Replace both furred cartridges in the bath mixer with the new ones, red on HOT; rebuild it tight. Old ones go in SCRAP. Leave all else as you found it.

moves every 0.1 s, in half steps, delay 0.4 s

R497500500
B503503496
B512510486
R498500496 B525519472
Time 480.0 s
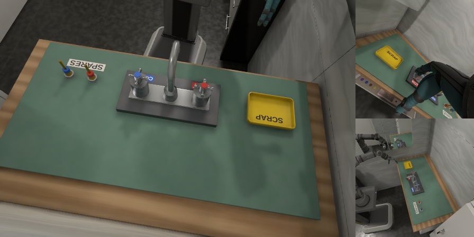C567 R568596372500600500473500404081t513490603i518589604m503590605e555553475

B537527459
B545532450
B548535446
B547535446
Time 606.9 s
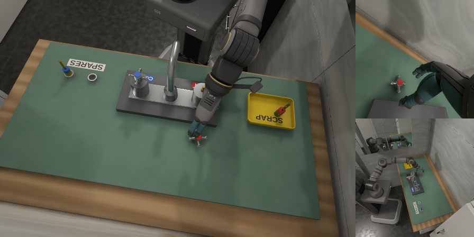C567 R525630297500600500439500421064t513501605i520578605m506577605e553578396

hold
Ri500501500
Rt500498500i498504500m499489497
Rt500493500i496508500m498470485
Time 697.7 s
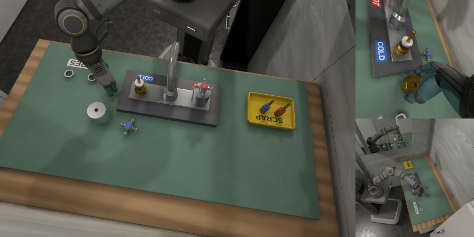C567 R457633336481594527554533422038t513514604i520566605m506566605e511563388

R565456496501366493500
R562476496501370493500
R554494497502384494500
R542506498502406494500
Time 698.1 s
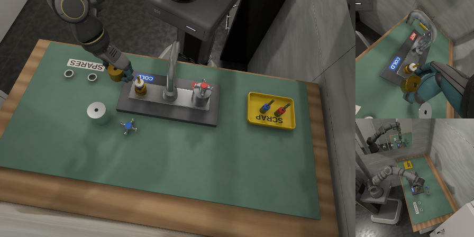C567 R467618335470595507593530479038t513514604i520566605m506566605e511560390

R527508499503440497500
hold
R504502501501490498500
hold
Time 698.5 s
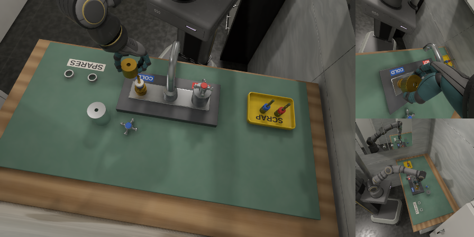C567 R478614333477596486582527550038t513514604i520566605m506566605e513562389

hold
R497498500
hold
hold
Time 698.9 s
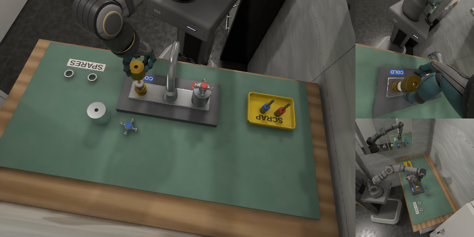C567 R480615333480597484575526561038t513514604i520566605m506566605e513562388

hold
R497502500499500502500
R496506499
R496520499
R497534500499500502500
R499544502
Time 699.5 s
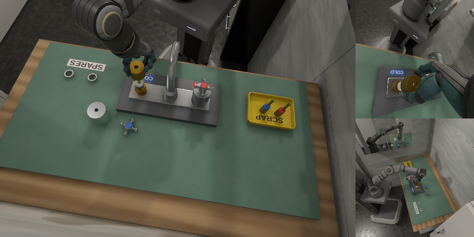C567 R480615333480597484575526561038t513514604i520566605m506566605e513563388

R499544502
R499538502
R499534502
R500534500
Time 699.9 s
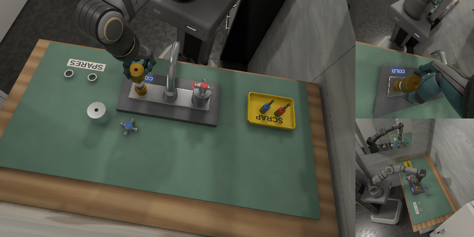C567 R480620333479596483575527561038t513514604i520566605m506566605e514564388

R500536503
R499534502
R499526502
hold
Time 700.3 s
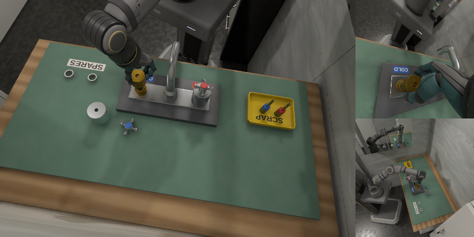C567 R480626333479596483575527561038t513514604i520566605m506565605e515565387

R499506502
hold
hold
hold
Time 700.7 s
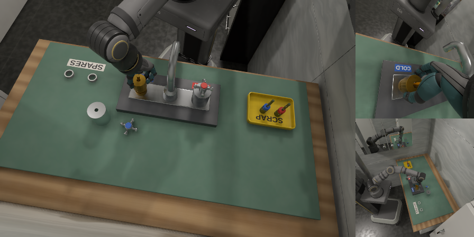C567 R480631333479596483575527561038t512515604i520565605m506566605e516567386

R500500500500534500500t501518497
R498500499500572500500t501519496i499491499m500490498
R500500497498610499500
R500500497498632499500
R500500497500644500500t503519496m499489497
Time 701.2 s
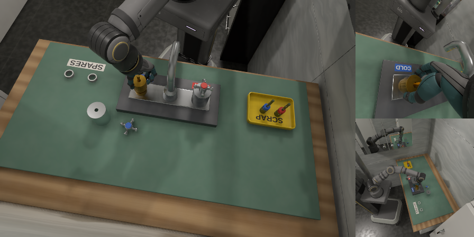C567 R480631333478596484577527558038t512515604i520565605m506565605e516567386

R498500496500648500500
R498500496500650500500
R497500497500650500500
R496500499500650500500
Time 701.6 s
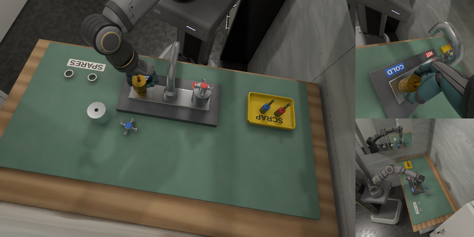C567 R480631333473596501596527498038t511515604i520565605m506566605e517563388

R496500499500648500500
R494500501500648500500
R494500501500648500500
R493500502500650500500
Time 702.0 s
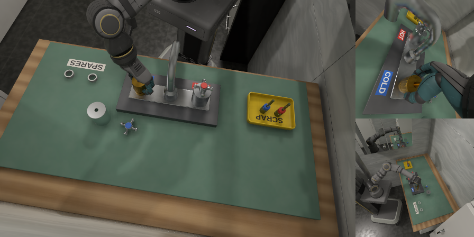C567 R480631333483596521562527426038t511515604i520565605m505565605e525559392

R495500503500650500500
R495500503502648501500t504519496i499490498
R496500505502648501500
R496500505502648501500e542568490
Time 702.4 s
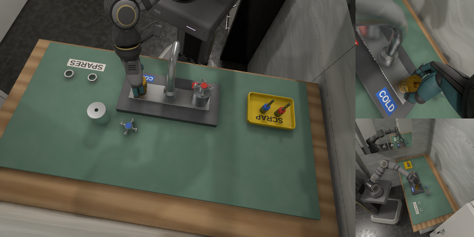C567 R480631333504596527487527405038t511515604i520565605m505566605e537560395

R499500504502650501500e517546488
R499500504502650501500e494526485
R499500504502650501500e475516477
R501500506502650501500e462510474
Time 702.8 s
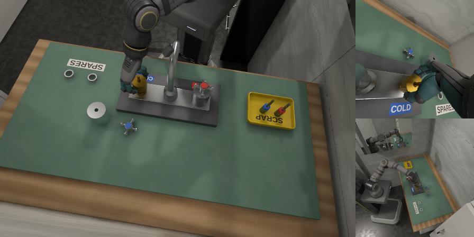C567 R480631333523596515420527446038t512515604i520566605m505566605e547570394

R501500506502650501500
R502500504501650498500e437506467
R502500504501648498500e428500468
R502500504501638498500e426494473
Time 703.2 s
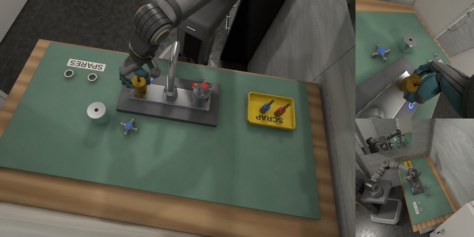C567 R480631333526596493407527524038t512515604i520566605m505566605e545574391

R503500503501620498500e431490480
R502500501501582498500
R500498500501544498500
hold
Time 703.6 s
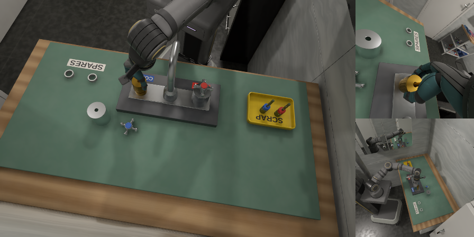C567 R480632333512596476455527585038t512515604i520565605m505566605e535575386

hold
hold
hold
R499500502498496499500t501510499i499495500m500495499
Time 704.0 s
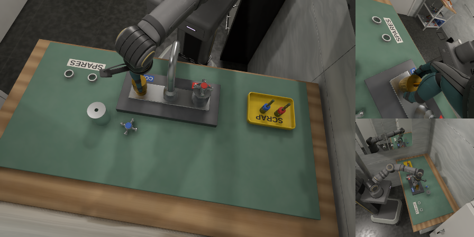C567 R480632333503596474488526596037t512515604i520565605m505565605e529574385

R497500503498484499500t500499500i500499500m500499500
R497500503498454499500i500501500m500501500
R496500502500420500500t500499500i500502500m500502500e533476519
R494498501498388499500t500499500i500502500m500503500
R494498498498366499500t500498500i500503500m500503500
R494498498498354499500t500494500i500504500m500504500
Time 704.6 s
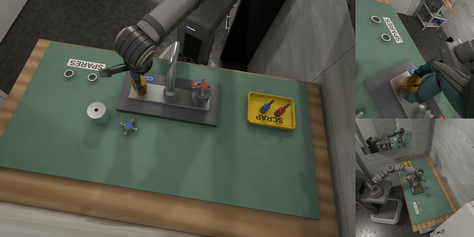C567 R480632333505596473483527595040t513513604i520566605m505566605e530573385

R495498496498348499500i500502500
R495498496500348500500t500497500i500501500e505430548
R498500496500348500500
R499500494500348500500
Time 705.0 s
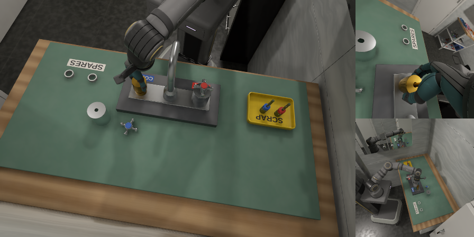C567 R480632333521596480432528567045t513511604i520569605m505569605e536567390

R501500496498346499500
R501498496501346498500
R501496496500346500500e433458523
R504496495500348500500e452484505
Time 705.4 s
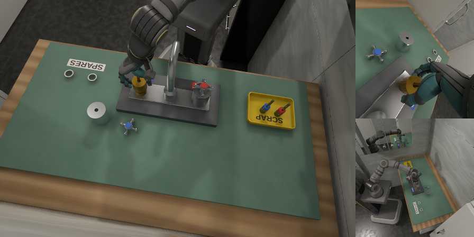C567 R480632333529596503405530493051t513507604i520571605m505571605e535555398

R504498498501348498500e472506487
R504498498501346498500e486526470
R504498498500346500500e486534463
R506498499500346500500e487542459
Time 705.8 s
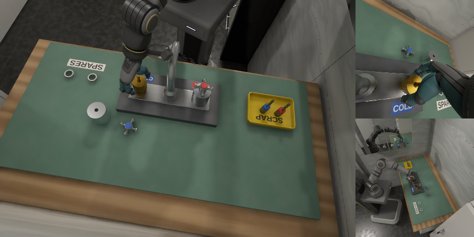C567 R480632333518595525444531423051t513507604i520571605m505571605e525547402

R504498501500346500500e484544459
R503500505502346501500e486546460
R502500507502346501500e486546463
R501500508502346501500
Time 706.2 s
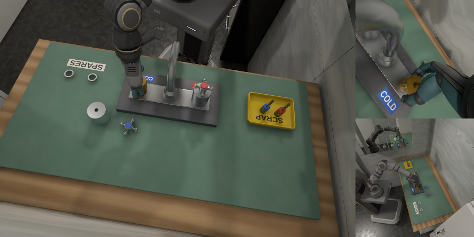C567 R480631333489595530531532411051t513507604i520571605m505571605e522552397

R501500508502346501500
R499498507500346500500
R499500507500352500500
R495498506500374500500
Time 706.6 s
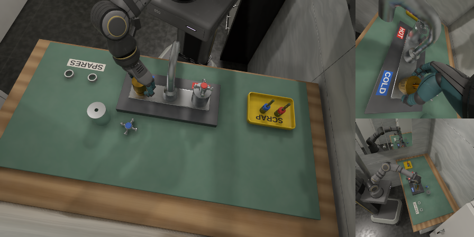C567 R480631333471594515584533457051t513507604i520571605m505571605e520559391

R496500505500400500500
R496500505500420500500e482484509
R497500503499444502500e473474514
R497496500499466502500
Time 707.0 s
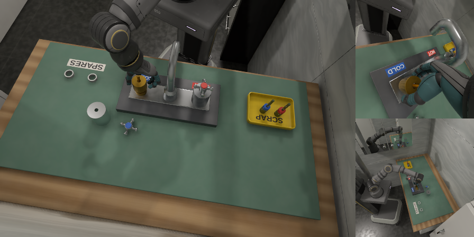C567 R480631333469594488587534535051t513507604i520571605m505571605e518562389

hold
hold
R499500502
hold
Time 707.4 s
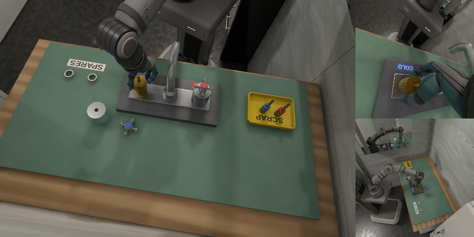C567 R480631333477594475563534570051t513507604i520571605m505571605e515559390

hold
R499498502500504500500t500505500i500496500m501496500
R499498502500506500500t500510500i500490500m501491500
R499498502500508500500t500512500i500489500m500488500e507504498
R500500500498514499500t500504500i500499500m500499500e509508495
R500500500498544499500t501512498i499497499m500498498e520516491
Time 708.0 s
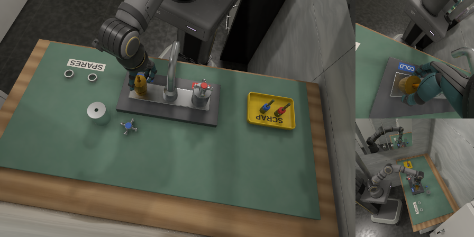C567 R480631333477594474561534571051t513508604i520571605m505571605e514559390

R500500497500576500500t502520496i499493499m500494498e524520489
R501500496500612500500t503520496i499492499m500493498
R502500494500634500500t504521495i499489498m500490498
R501500493500648500500
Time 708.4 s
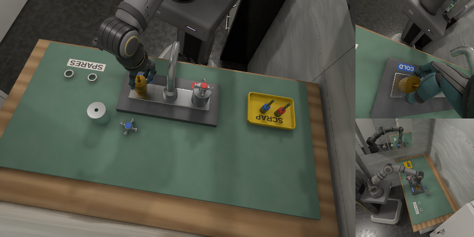C567 R480631333476594476565534567042t512512605i520566606m505566606e516560390

R499500494500652500500
R498500493499654502500t503521496
R497500495499654502500
R494500495499654502500
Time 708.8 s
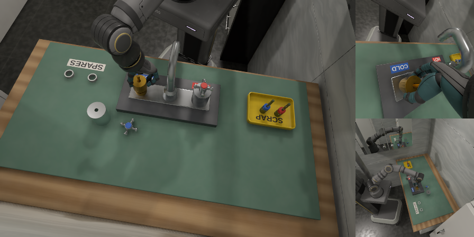C567 R480631333466594497594534508039t512514604i520565605m506566605e519561389

R493500497500654500500
R491500498500654500500e551498516
R492500501500654500500e555506514
R492500501502654501500
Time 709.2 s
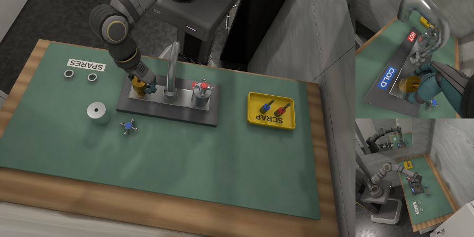C567 R480631333473594521574534442039t512514604i521565605m506566605e524559391

R492500504502654501500
R492502504502652501500
R492502506502652501500
R494502508502652501500t504520496
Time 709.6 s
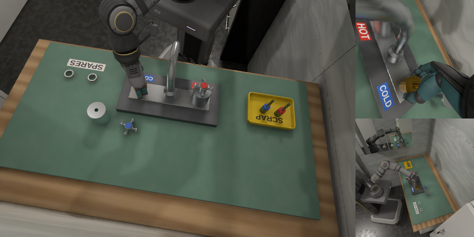C567 R480631333499594534504534406039t512514604i521565605m506566605e533560393

R495502509502654501500
R498502509500654500500e513540487
R498502509501654498500e494524485
R501502508501654498500e480512484
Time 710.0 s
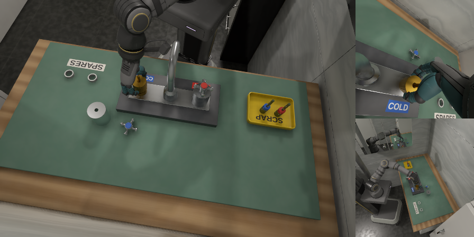C567 R480631333525594523431534436039t512514604i521565605m506566605e542568393

R501502508501654498500e467506481
R502502507501654498500
R503502505500652497500e452500479
R503502505500642497500e451496481
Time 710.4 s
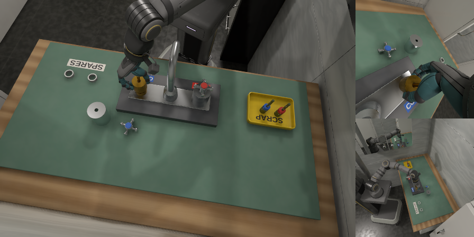C567 R480631333534594496407534510039t514514604i521566605m506566605e543574390

R505502504498624499500e455486486
R503500503500584500500
R500500503498546499500
R499500502500518497500
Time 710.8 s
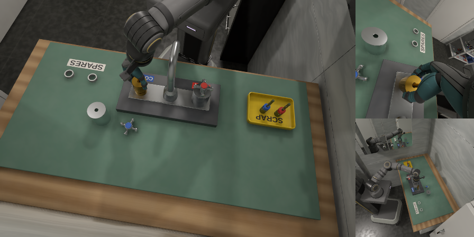C567 R480632333516594470455534582039t514514605i521565605m506566605e537574387

hold
Rt501521495
hold
R499500502498496499500t500511498i499495499m500495499
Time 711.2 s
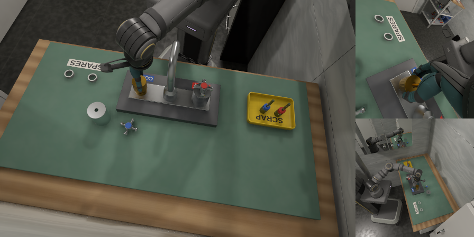C567 R480632333504594467487534593039t514514605i521565605m506565605e533574386

R497500500498490499500t501500500i500500501m500499500
R497500500497468500500t500499500i500501500m500501500
R496500499497438500500t500499500i500502500m500502500
R494500498498402499500t500499500i500502500m500503500
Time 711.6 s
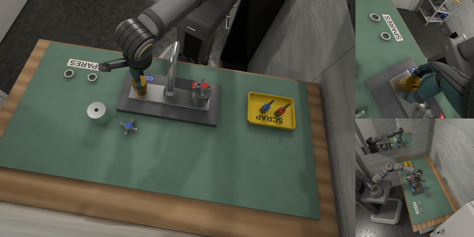C567 R480632333504594467489533594039t514513604i521565605m506565605e532574386

R493498497500376500500t500498500i500503500m500503500
R493498497500358500500t499496500i500504500m500504500
R494498495500350500500
R495500496500348500500t499498500e505442535
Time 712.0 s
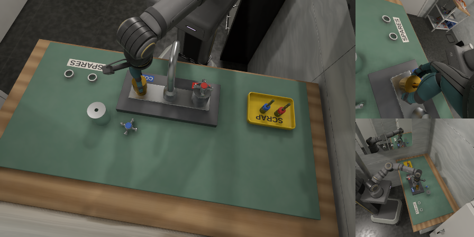C567 R480632333514594468463534586044t514511605i521567605m506567605e535572387

R497500495499348502500i499500500
R499500494499348502500t499500500
R501500493499346502500
R502498494500346503500
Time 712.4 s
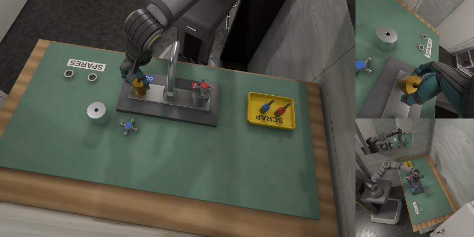C567 R480632333533594488412535532051t514507605i521571605m506571605e538566392

R502498494499346502500
R504498495500348500500e431456518
R504496498500348500500e448480504
R504496498499348502500e469504488
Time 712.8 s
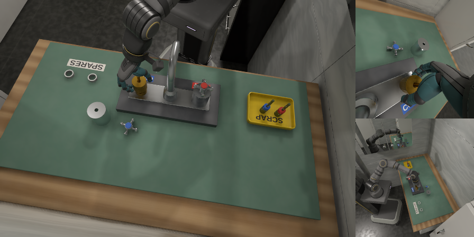C567 R480632333530594517418535454051t513507605i520571605m506571605e533555397

R506498499497346500500e481520479
R504500501498346499500e486530470
R506500502498346499500e485536467
R505500504500346500500e487540466
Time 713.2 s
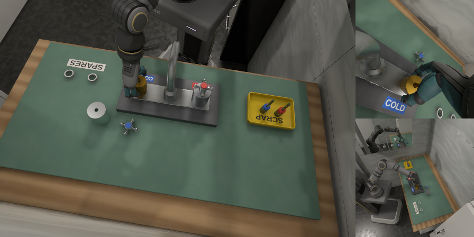C567 R480632333507594534481535408051t513507605i520571605m506571605e524550399

R503500505500346500500e488542467
R502500507500346500500
R501500508500346500500e493540471
R498500509500346500500
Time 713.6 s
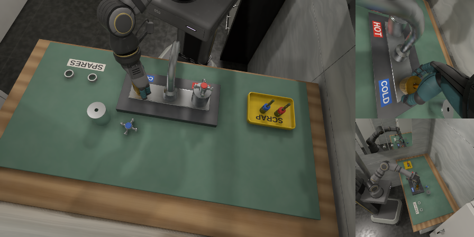C567 R480632333479594527558534426051t513507605i520571605m506571605e521555394

R498498509500348500500
R497498507501362498500
R498498506501386498500
R496500505501410498500e485492503
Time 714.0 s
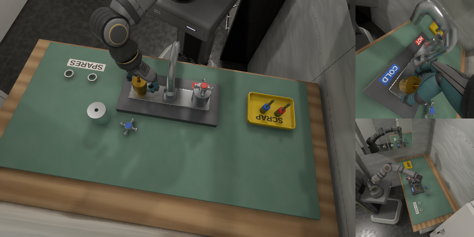C567 R480632333465594501594535497051t513507605i520571605m506571605e520561389

R496500505500432500500e465470515
R496498502500456500500
hold
hold
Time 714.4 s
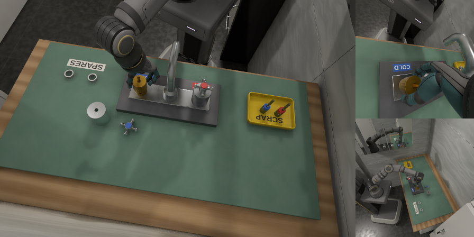C567 R480632333473594479574534558051t513507605i520571605m506571605e519563388

hold
hold
R500500500498502499500t500504500i500496500m500496500
R498500499498506499500t500509500i500490500m500491500
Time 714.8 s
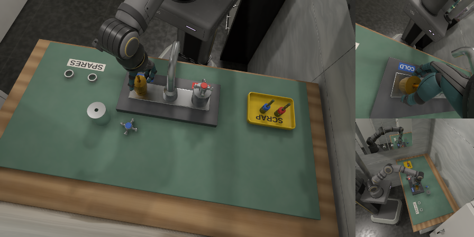C567 R480632333477594475562534571051t513507605i520571605m506571605e515559390

R498500499500508500500t500512500i500489500m500488500
R498500499500516500500t500504500i500499500m499500500e507508495
R500500500500542500500t501510498i499497499m500499499e520516491
R500500497500576500500t501518497i499493499m500495498e526520490
R504500495500610500500t502518497i499492499m500492498
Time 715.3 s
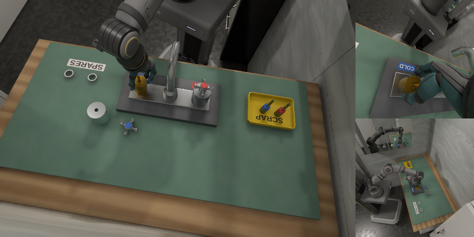C567 R480632333477594475563534570041t513511605i520565605m506565605e515559390

R502498494500634500500t502521496i499489498m500489498
R501500493499646502500i499488498
R499498492499652502500
R498500493499652502500
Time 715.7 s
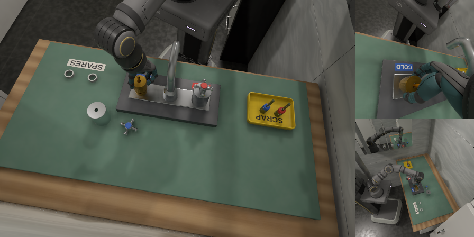C567 R480632333470594484583534544039t512514604i520565605m506566605e517562389

R495500493500652500500
R494500495500652500500
R493500497500654500500
R493500497500654500500e554498516
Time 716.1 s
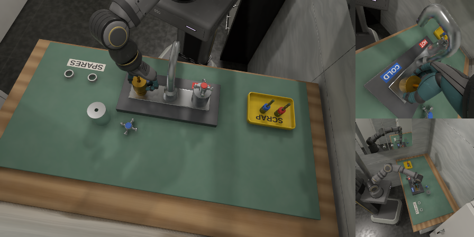C567 R480632333468594512588534468039t512513604i521564605m506565605e521561390

R491500498502654501500e555504514
R492500501502652501500t504521496e559518510
R490500502502652501500
R492500504502652501500
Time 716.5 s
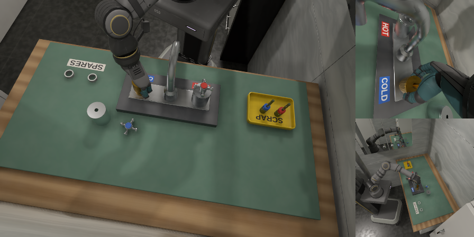C567 R480632333489594532533534412039t512513604i521564605m506565605e528559392

R493500505500652500500
R495500506500654500500
R497500507501654498500
R497500507501654498500e511542486
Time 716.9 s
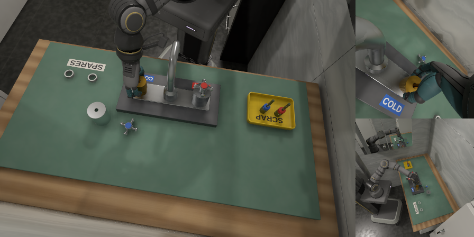C567 R480632333517594530455534418039t513514605i521564605m506565605e538563393

R498502509501654498500e494526485
R501502508501654498500e480514484
R502502507501654498500e467506481
R502500507501654498500
